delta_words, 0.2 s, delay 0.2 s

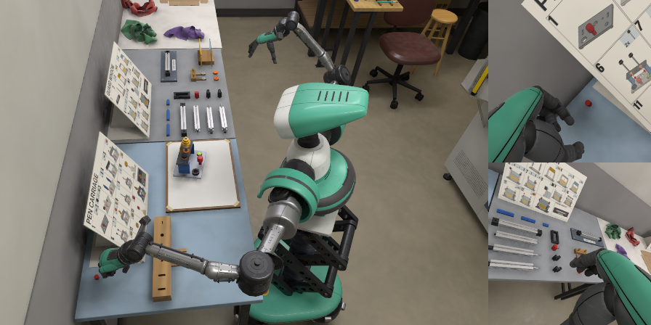R 143 958 1530, 0 100 -1, -93 0 38, 96, tips 15 -12 123, 21 106 124, 4 106 125, -13 107 122, -28 104 102. L -330 1172 600, 1 100 0, 99 -1 -12, 15, tips 15 -26 125, 16 -68 126, 6 -44 74, -10 -40 66, -21 -39 60. Base. Camera 1286, 5 73 68, 100 -6 0

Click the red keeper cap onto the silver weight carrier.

R right 0 L left 67 down 30 near 2 tipaway 0 open 1t500500500i500501500m500500500r500500500l500500500 B500500500
